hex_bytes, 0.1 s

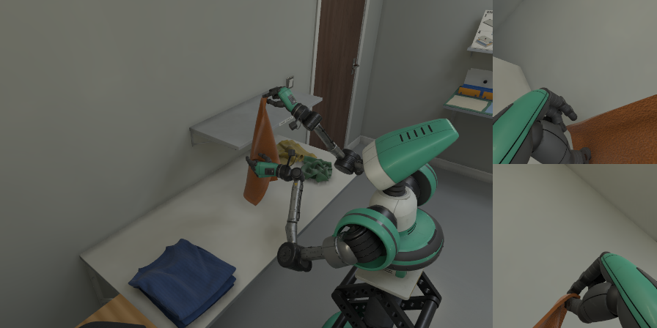R 69 532 1374, -78 22 58, -17 -98 13, 0, tips 15 38 125, 17 51 125, 7 45 63, -10 43 56, -22 42 51. L 20 787 1323, -42 0 91, 91 0 42, 29, tips 15 -17 124, 15 -77 125, 6 -44 74, -10 -40 66, -22 -39 60. Base. Camera 1170, -1 53 85, 100 2 0

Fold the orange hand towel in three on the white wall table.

800800800800800800FFF8008008008008008008008008008008008008008008008067F68037A0800800C5C8007E6800800816800800800800800800800800800800800800800
